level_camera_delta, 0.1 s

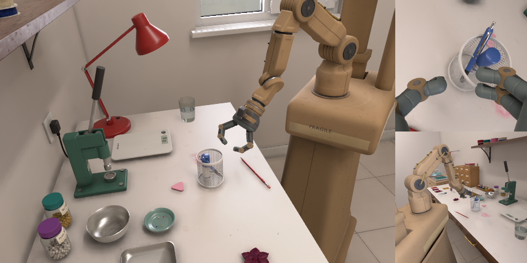R 61 502 736, -59 70 -41, -76 -30 58, 26, tips 0 -21 108, 10 20 109, -10 20 109. Camera 631, -3 51 86, 100 6 0

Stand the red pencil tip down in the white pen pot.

R524508498522483493501t500500500i500500500m500500500
